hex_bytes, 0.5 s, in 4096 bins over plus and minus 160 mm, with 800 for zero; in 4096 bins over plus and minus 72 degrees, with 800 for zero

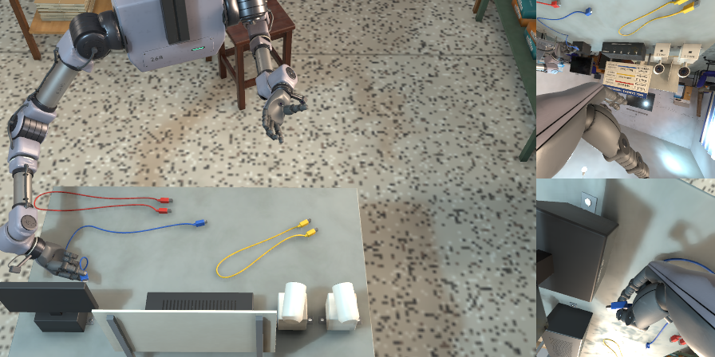R -526 1530 763, 95 16 -25, -12 98 16, 0, tips 14 35 124, 21 55 126, 5 45 63, -12 43 55, -28 41 51. L 75 1270 1120, 39 -50 -77, 64 -45 62, 96, tips 15 12 123, 26 -105 124, 5 -106 125, -16 -106 122, -40 -102 103. Base. Camera 1605, 1 81 59, 100 -1 0

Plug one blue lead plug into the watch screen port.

92693E65D8A695FA09FF6800800800800800800800800800800800800800800800800800800800800800000800800800800800800800800800800800800800800800800800800
